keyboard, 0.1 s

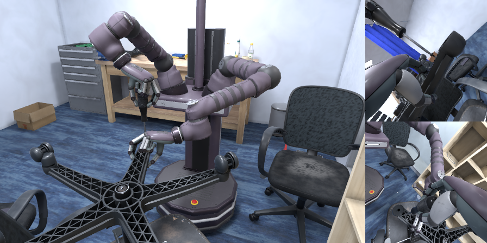R -144 294 818, 0 100 0, 100 0 -5, 28, tips 15 19 140, 24 61 141, 7 63 140, -9 36 57, -23 36 52. L -157 486 741, -58 77 -27, 81 58 -10, 44, tips 16 -9 140, 24 -67 141, 7 -70 141, -9 -36 58, -23 -36 52. Camera 1370, 0 41 91, 100 0 0

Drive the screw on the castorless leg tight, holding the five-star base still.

R> s1 e12 x15 L> x15
